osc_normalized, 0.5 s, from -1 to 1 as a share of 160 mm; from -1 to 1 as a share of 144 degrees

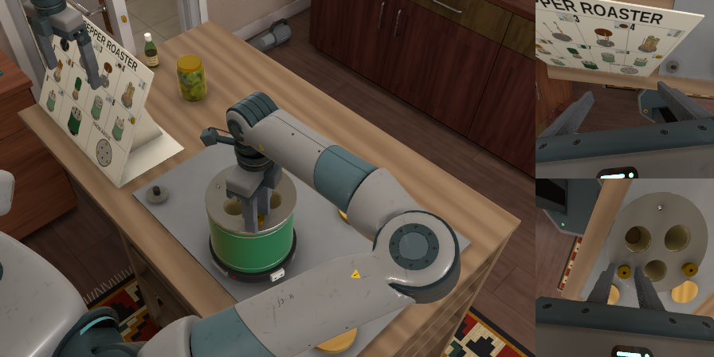R 470 -191 218, 0 0 -100, 100 8 0, 39. L 543 359 298, 0 0 -100, 0 -100 0, 128. Base. Camera -57 -558 1056, 56 36 -75, 54 -84 -1

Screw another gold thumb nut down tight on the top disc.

[0.001, 0.005, -0.002, -0.001, 0.001, 0.402, 0.39, 0.000, 0.000, 0.000, 0.000, 0.000, 0.000, -1.00, 0.000, 0.000, 0.000]
